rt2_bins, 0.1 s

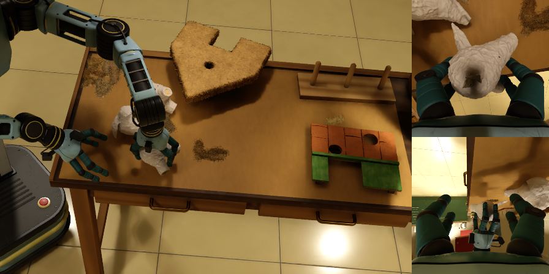R 515 161 100, 37 63 -68, -83 56 7, 99, tips 19 -58 131, 19 58 131, -19 58 131, -19 -58 131. L 586 299 78, -9 15 -98, 82 57 1, 80, tips 18 49 131, 19 -48 131, -19 -42 131, -19 46 132. Camera 1375 -338 1342, -45 47 -76, 67 74 7

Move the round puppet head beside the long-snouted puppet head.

0 127 131 125 132 122 135 28 128 128 128 128 128 128 128 128 128 128 128 128 125 127 120 128 128 128 106 128 128 128 128 128 128 128 128 128 128 128 128
